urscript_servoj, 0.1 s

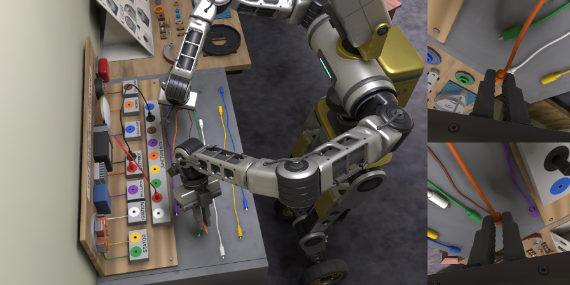R joints 104 16 -122 81 96 -90 -6, 487 -176 78, -4 -47 -88, 92 -37 16, 10. L joints 102 26 -119 82 89 -91 -17, 504 235 78, -2 46 -89, -95 -30 -13, 10. Torso joints 462. Base. Camera 600 775 1174, -14 -58 -81, -97 24 -1
servoj([1.8186, 0.2822, -2.1349, 1.4178, 1.6807, -1.5774, -0.1113]) # right
rq_move(231) # right
servoj([1.7794, 0.4477, -2.0756, 1.4276, 1.5519, -1.5931, -0.3008]) # left
rq_move(231) # left
set_torso([0.462])
set_base([0.000, 0.000, 0.0000])

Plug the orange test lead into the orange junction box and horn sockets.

servoj([1.8680, 0.4405, -2.1088, 1.5670, 1.6520, -1.4957, -0.0216]) # right
rq_move(255) # right
servoj([1.8073, 0.4781, -2.0297, 1.4961, 1.5916, -1.5305, -0.1925]) # left
rq_move(255) # left
set_torso([0.464])
